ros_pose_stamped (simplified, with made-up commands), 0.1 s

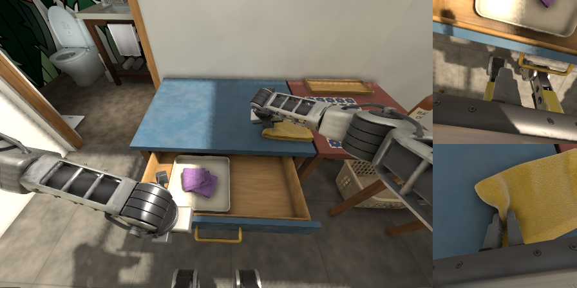R 629 -227 141, 36 -40 -84, -23 -91 34, 10. L 229 109 149, 8 -1 -100, -5 -100 0, 0. Base. Head 0 50. Camera 116 1 624, 64 0 -76, 0 -100 0
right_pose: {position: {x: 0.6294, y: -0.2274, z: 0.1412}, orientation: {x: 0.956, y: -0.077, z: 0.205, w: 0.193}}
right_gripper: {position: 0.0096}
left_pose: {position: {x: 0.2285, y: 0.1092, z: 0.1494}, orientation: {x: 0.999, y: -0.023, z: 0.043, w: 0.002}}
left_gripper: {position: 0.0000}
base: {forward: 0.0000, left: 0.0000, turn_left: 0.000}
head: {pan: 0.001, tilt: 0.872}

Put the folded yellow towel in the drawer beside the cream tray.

right_pose: {position: {x: 0.6283, y: -0.2339, z: 0.1554}, orientation: {x: 0.960, y: -0.072, z: 0.206, w: 0.174}}
right_gripper: {position: 0.0049}
left_pose: {position: {x: 0.2295, y: 0.1091, z: 0.1495}, orientation: {x: 0.999, y: -0.023, z: 0.042, w: 0.002}}
left_gripper: {position: 0.0002}
base: {forward: -0.0001, left: 0.0000, turn_left: 0.000}
head: {pan: 0.000, tilt: 0.871}
